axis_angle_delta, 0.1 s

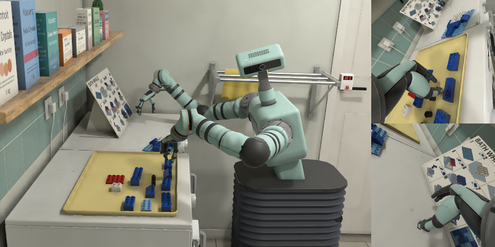R 639 -413 927, -1 0 -100, 86 51 -1, 64, tips 13 1 104, 18 78 105, 3 78 105. L 509 226 929, 0 0 -100, -77 64 0, 7, tips 13 -25 105, 13 -53 105, 5 -36 63. Base. Camera 497 1695 1527, -3 -95 -30, -100 2 4

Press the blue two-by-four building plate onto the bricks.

right position: 0.0 0.0 0.0; gripper: 6.4; thumb: -0.1 0.0 0.0; index: 0.0 0.0 0.0; middle: 0.0 0.0 0.0
left position: 0.3 6.5 -0.3; rotation: 0.04 0.02 1.00 12.2; gripper: 0.7; thumb: 0.0 0.1 0.0; index: 0.0 0.0 0.0; middle: 0.0 0.0 0.0
base: 0.0 0.0 0.0
